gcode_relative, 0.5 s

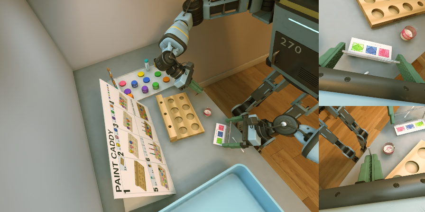R 474 -133 101, -54 55 -64, 71 70 0, 3. L 467 82 36, 55 -53 -65, -70 -72 0, 110. Base. Camera 818 270 683, -19 -56 -80, -90 43 -8

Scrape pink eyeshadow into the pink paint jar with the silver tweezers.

T1 G91 G1 X0.0 Y0.0 Z0.0 A0.0 B0.0 C0.0 S0.0
T2 G91 G1 X-0.4 Y0.3 Z0.1 A0.0 B0.0 C0.0 S104.0
